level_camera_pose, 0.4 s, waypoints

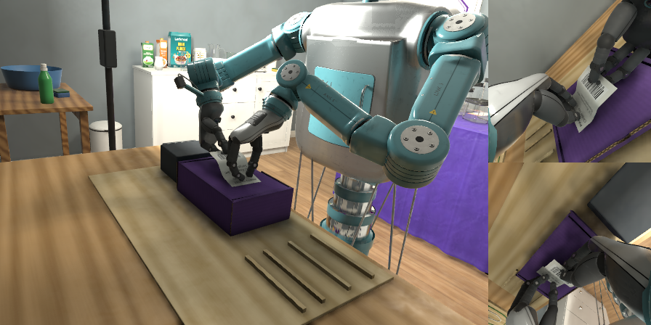R -25 262 784, 53 32 -79, -19 95 26, 0, tips 15 39 124, 23 49 125, 6 49 125. L 22 280 720, 0 100 0, 82 0 58, 12, tips 15 -33 125, 21 -60 125, 4 -60 125. Base. Camera 383, 3 34 94, 100 -8 0
R494565446553532421481595526000t500500500i500500500m500500500 L505570430500600500582500558012t500500500i500500500m500500500 B500500500

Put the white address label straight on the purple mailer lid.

Rt502516494i497492496m500493496 L505573430500600500582500558012
